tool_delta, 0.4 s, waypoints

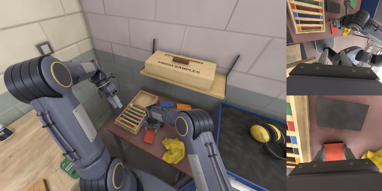R 55 762 418, 0 100 0, 96 0 -28, 57. L -139 490 417, 46 82 -33, 69 -56 -45, 40. Base. Camera 776, 0 70 71, 100 0 0

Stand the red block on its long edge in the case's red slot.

R498494440508501507490 L521496546476498503500 B500500500
